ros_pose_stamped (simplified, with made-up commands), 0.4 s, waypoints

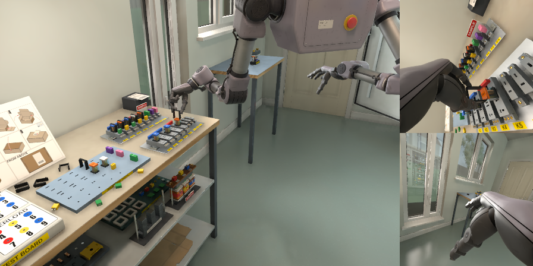R 316 -239 211, 45 38 -81, 89 -17 42, 96, tips 15 -12 123, 26 105 124, 5 106 125, -16 106 122, -40 102 103. L 427 444 116, -48 38 -79, -54 -84 -8, 22, tips 15 -15 126, 22 -62 126, 5 -43 115, -11 -40 66, -27 -38 59. Base. Camera -938 644 655, 88 -20 -44, -24 -97 -3
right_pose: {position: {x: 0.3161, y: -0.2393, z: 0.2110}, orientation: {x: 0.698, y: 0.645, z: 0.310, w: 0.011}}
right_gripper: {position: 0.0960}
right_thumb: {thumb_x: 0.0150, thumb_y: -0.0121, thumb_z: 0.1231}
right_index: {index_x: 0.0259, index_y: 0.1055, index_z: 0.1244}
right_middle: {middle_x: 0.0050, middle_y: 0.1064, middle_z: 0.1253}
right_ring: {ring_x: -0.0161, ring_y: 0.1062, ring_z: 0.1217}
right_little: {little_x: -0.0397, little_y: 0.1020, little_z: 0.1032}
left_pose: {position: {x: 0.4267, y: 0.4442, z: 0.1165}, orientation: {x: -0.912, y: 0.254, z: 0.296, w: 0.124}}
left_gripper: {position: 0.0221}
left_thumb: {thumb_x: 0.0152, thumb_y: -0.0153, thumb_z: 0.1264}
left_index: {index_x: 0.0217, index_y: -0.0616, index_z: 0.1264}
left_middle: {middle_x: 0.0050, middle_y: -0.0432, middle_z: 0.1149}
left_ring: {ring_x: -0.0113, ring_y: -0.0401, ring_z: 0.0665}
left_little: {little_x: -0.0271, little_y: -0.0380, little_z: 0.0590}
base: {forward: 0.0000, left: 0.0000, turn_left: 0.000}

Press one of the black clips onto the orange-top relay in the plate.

right_pose: {position: {x: 0.3159, y: -0.2395, z: 0.2108}, orientation: {x: 0.698, y: 0.645, z: 0.310, w: 0.011}}
right_index: {index_x: 0.0259, index_y: 0.1054, index_z: 0.1244}
right_ring: {ring_x: -0.0161, ring_y: 0.1062, ring_z: 0.1218}
left_pose: {position: {x: 0.4265, y: 0.4442, z: 0.0932}, orientation: {x: -0.912, y: 0.255, z: 0.296, w: 0.124}}
left_gripper: {position: 0.0077}
left_thumb: {thumb_x: 0.0166, thumb_y: -0.0284, thumb_z: 0.1253}
left_index: {index_x: 0.0210, index_y: -0.0519, index_z: 0.1234}
left_middle: {middle_x: 0.0050, middle_y: -0.0435, middle_z: 0.1148}
left_ring: {ring_x: -0.0113, ring_y: -0.0399, ring_z: 0.0661}
left_little: {little_x: -0.0272, little_y: -0.0380, little_z: 0.0591}
